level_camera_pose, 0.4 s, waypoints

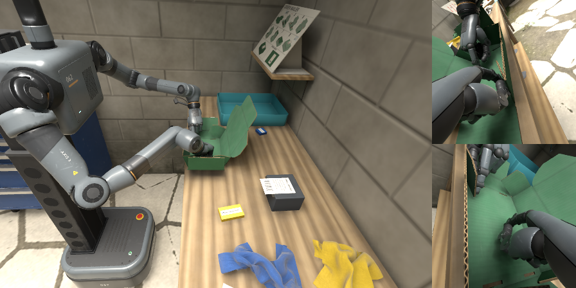R -29 654 752, 3 100 5, 54 -6 84, 0, tips 35 78 94, 30 110 120, 6 40 65, -13 38 59. L -87 641 949, -1 100 -1, -31 0 95, 0, tips 36 -77 94, 30 -112 120, 6 -40 65, -13 -38 59. Base. Camera 662, 3 59 80, 100 -5 0
R493663438503600505554494584000t500500500i500500500m500500500r500500500 L478660487499600499469500595000t500500500i500500500m500500500r500500500 B500500500

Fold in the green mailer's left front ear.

R493667438500600500554500584000i499492503 L485656498499600499469500595000i500501500
